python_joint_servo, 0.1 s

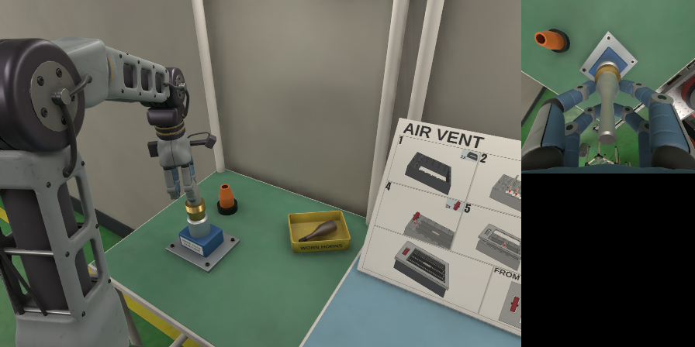R joints -27 4 112 0 64 165, 697 195 179, 0 0 -100, -74 -68 0, 30, tips 19 -23 146, 18 23 147, -18 8 142, -18 -7 142. Torso joints 216. Camera 241 -374 684, 66 50 -55, 57 -82 -6
arm.servo_j([-0.479, 0.066, 1.953, -0.006, 1.122, 2.882])
arm.gripper.move(0.030)
arm.move_thumb(0.019, -0.023, 0.146)
arm.move_index(0.018, 0.023, 0.147)
arm.move_middle(-0.018, 0.008, 0.142)
arm.move_ring(-0.018, -0.007, 0.142)
torso.move(0.216)

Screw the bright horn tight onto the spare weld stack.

arm.servo_j([-0.471, 0.050, 1.972, -0.005, 1.117, 2.455])
arm.gripper.move(0.038)
arm.move_thumb(0.019, -0.029, 0.146)
arm.move_index(0.018, 0.029, 0.147)
arm.move_middle(-0.018, 0.017, 0.144)
arm.move_ring(-0.018, -0.016, 0.144)
